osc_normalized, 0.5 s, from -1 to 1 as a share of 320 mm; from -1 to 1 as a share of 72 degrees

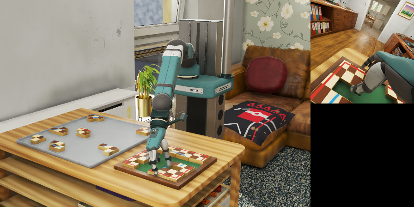R 774 337 38, 0 32 -95, 100 0 0, 43, tips 15 7 125, 15 87 126, 6 44 73. Base. Camera 1786 1024 610, -79 -56 -27, -58 82 0

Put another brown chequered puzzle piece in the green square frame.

[-0.001, 0.000, 0.052, 0.000, 0.000, 0.000, 0.09, 0.000, 0.000, 0.000, 0.000, 0.000, 0.000, 0.000, 0.001, 0.004, 0.000, 0.000, 0.000]
